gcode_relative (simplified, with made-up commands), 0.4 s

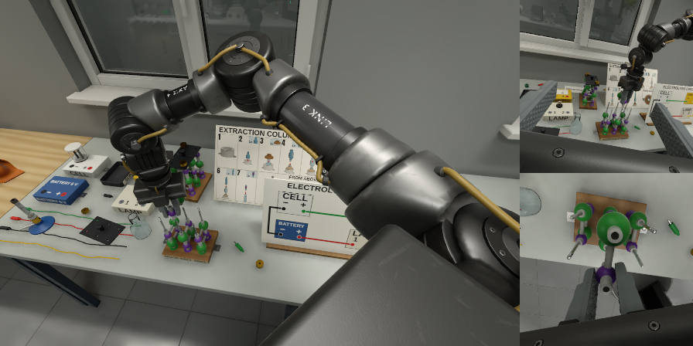R 565 -96 223, 0 0 -100, -42 -91 0, 21. L 510 319 454, 44 -89 -7, -90 -44 0, 110. Base. Head -38 44. Camera 115 -51 740, 57 -44 -70, -61 -79 0

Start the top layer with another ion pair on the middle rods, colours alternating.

T1 G91 G1 X-1.4 Y0.3 Z-7.3 A0.0 B0.0 C-0.9 S15.8
